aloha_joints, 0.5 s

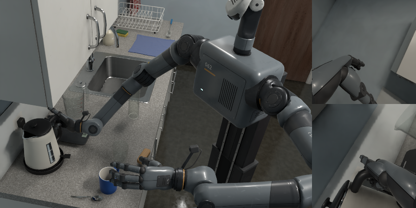R joints 18 44 -49 42 -71 -52 -106, 629 -526 169, 100 0 10, 1 -99 -11, 0, tips 69 95 78, 24 43 78, 6 35 57, -13 41 65. L joints 35 80 -48 110 -111 -12 -106, 574 97 457, 27 -93 -26, -92 -17 -35, 96, tips 17 13 122, 29 -106 123, 6 -107 125, -18 -107 121. Torso joints 941. Camera 927 633 1162, -50 -62 -60, -81 58 8
[0.616, 1.392, -0.842, 1.926, -1.929, -0.202, -1.850, 1.00, 0.017, 0.013, 0.122, 0.029, -0.106, 0.123, 0.006, -0.107, 0.125, -0.018, -0.107, 0.121, 0.315, 0.772, -0.857, 0.732, -1.244, -0.916, -1.853, 0.00, 0.069, 0.095, 0.078, 0.024, 0.043, 0.078, 0.006, 0.035, 0.057, -0.013, 0.041, 0.065, 0.941]

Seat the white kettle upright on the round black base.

[0.616, 1.386, -0.841, 1.922, -1.928, -0.199, -1.854, 1.00, 0.017, 0.013, 0.122, 0.029, -0.106, 0.124, 0.006, -0.107, 0.125, -0.018, -0.107, 0.121, 0.317, 0.773, -0.857, 0.731, -1.239, -0.906, -1.864, 0.00, 0.066, 0.095, 0.079, 0.027, 0.081, 0.104, 0.006, 0.087, 0.111, -0.015, 0.077, 0.105, 0.941]
